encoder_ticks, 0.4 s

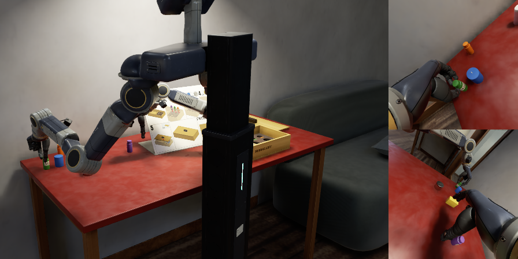R joints 67 39 -84 113 64 -66 -27, 422 -81 879, 11 20 -97, 48 85 23, 96, tips 15 -12 123, 24 106 124, 7 107 126, -10 40 66, -21 39 60. L joints 28 44 -39 67 37 -63 -16, 646 201 815, 6 -2 -100, -92 39 -6, 19, tips 15 -26 124, 24 -64 126, 6 -56 123, -10 -43 56, -22 -41 51. Torso joints 544. Base. Camera -762 1111 1452, 55 -78 -31, -82 -58 0
2807,2494,1094,3338,2781,1296,1740,96,15,-12,123,24,106,124,7,107,126,-10,40,66,-21,39,60,2366,2545,1604,2807,2464,1336,1864,19,15,-26,124,24,-64,126,6,-56,123,-10,-43,56,-22,-41,51,544,0,0,2048

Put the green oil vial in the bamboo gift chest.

2807,2494,1094,3338,2781,1296,1740,96,15,-12,123,24,106,124,7,106,126,-10,40,67,-21,39,61,2368,2542,1603,2808,2464,1336,1862,41,15,-20,124,24,-73,125,6,-77,125,-10,-41,65,-21,-39,58,544,0,0,2048
